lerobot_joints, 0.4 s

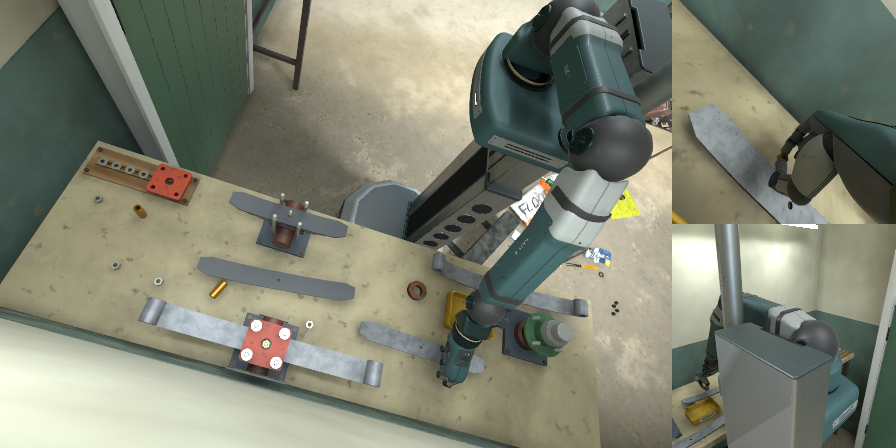R joints -93 76 77 -10 0, 8 644 24, 0 -1 -100, -6 100 -1, 3, tips 17 33 106, 18 58 108, 6 43 67. Torso joints 824. Base. Camera 442 742 866, -9 -41 -91, -95 -24 21
{"j1.pos": -93.3, "j2.pos": 76.2, "j3.pos": 76.8, "j4.pos": -9.7, "j5.pos": 0.0, "grip.pos": 3, "thumb_x.pos": 17.4, "thumb_y.pos": 33.0, "thumb_z.pos": 106.3, "index_x.pos": 18.3, "index_y.pos": 57.9, "index_z.pos": 107.9, "middle_x.pos": 6.4, "middle_y.pos": 43.5, "middle_z.pos": 67.1, "t1.pos": 824.3, "forward.pos": 0.0, "left.pos": 0.0, "turn_left.pos": 0.0}

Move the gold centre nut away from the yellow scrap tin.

{"j1.pos": -93.9, "j2.pos": 81.6, "j3.pos": 68.7, "j4.pos": -7.3, "j5.pos": 0.2, "grip.pos": 0, "thumb_x.pos": 18.4, "thumb_y.pos": 35.0, "thumb_z.pos": 105.3, "index_x.pos": 18.4, "index_y.pos": 55.9, "index_z.pos": 106.8, "middle_x.pos": 6.4, "middle_y.pos": 44.5, "middle_z.pos": 66.1, "t1.pos": 824.4, "forward.pos": 0.0, "left.pos": 0.0, "turn_left.pos": 0.0}
